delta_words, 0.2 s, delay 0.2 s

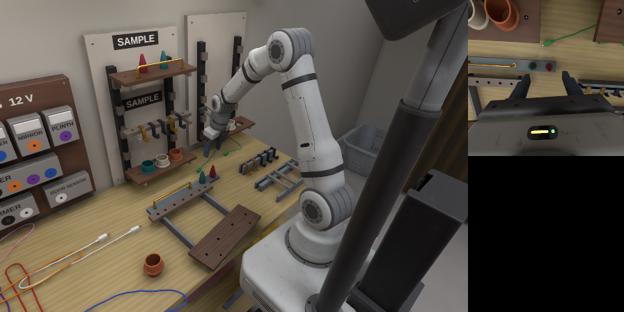R -40 641 992, -15 98 11, 58 0 81, 66. Base. Camera 793, 4 55 83, 100 -8 0

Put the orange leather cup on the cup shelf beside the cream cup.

R left 30 down 12 near 99 cw 2 B500500500
